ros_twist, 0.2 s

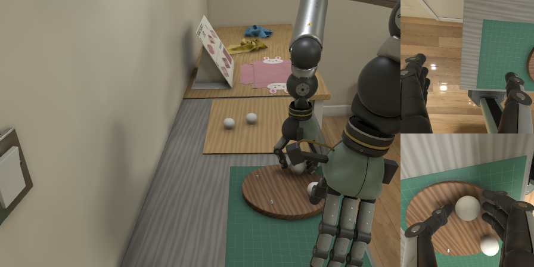R 460 -114 46, 0 1 -100, -100 10 0, 49, tips 0 -34 145, 23 32 146, 0 33 147, -23 32 146. L 485 346 221, 26 -1 -97, 0 -100 1, 126, tips 0 76 145, 23 -74 147, 0 -74 147, -23 -74 147. Base. Camera 599 802 617, 12 -88 -45, -99 -10 -7

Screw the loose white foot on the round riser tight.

right_twist: {linear: {x: -0.002, y: 0.005, z: 0.001}, angular: {x: 0.00, y: 0.00, z: 2.03}}
right_gripper: {position: 0.050}
right_thumb: {thumb_x: 0.000, thumb_y: 0.000, thumb_z: 0.000}
right_index: {index_x: 0.000, index_y: 0.000, index_z: 0.000}
right_middle: {middle_x: 0.000, middle_y: 0.000, middle_z: 0.000}
right_ring: {ring_x: 0.000, ring_y: 0.000, ring_z: 0.000}
left_twist: {linear: {x: 0.000, y: 0.000, z: 0.000}, angular: {x: 0.00, y: 0.00, z: 0.00}}
left_gripper: {position: 0.126}
left_thumb: {thumb_x: 0.000, thumb_y: 0.000, thumb_z: 0.000}
left_index: {index_x: 0.000, index_y: 0.000, index_z: 0.000}
left_middle: {middle_x: 0.000, middle_y: 0.000, middle_z: 0.000}
left_ring: {ring_x: 0.000, ring_y: 0.000, ring_z: 0.000}
cmd_vel: {linear: {x: 0.000, y: 0.000}, angular: {z: 0.00}}
